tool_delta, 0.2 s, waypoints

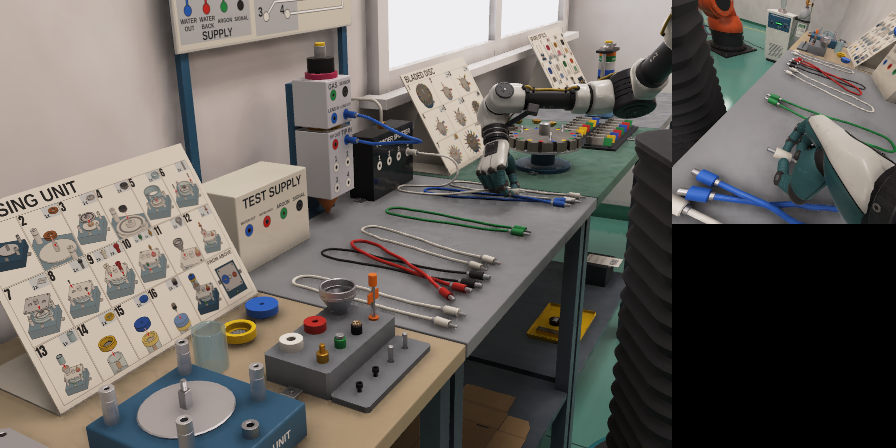R 390 519 1573, 35 91 -23, -55 0 -83, 1, tips 17 35 105, 18 58 107, 7 44 67, -9 41 59, -21 40 53. Base. Camera 548, -1 34 94, 100 4 0

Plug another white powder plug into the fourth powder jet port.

R498491465501502522499t503521486i504480486m500500497r499501497l500501499 B500500500
